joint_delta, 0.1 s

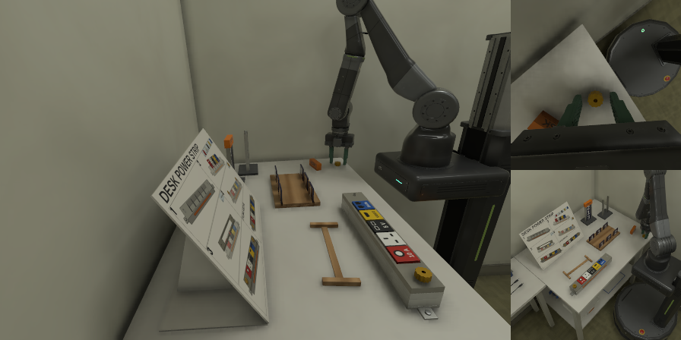R joints 33 45 121 -1 13 -92, 279 -224 21, 0 0 -100, -86 52 0, 46. Torso joints 489. Base. Camera 651 807 418, -1 -93 -37, -100 3 -6

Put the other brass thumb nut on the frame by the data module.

R500512500499487501500 B500500500
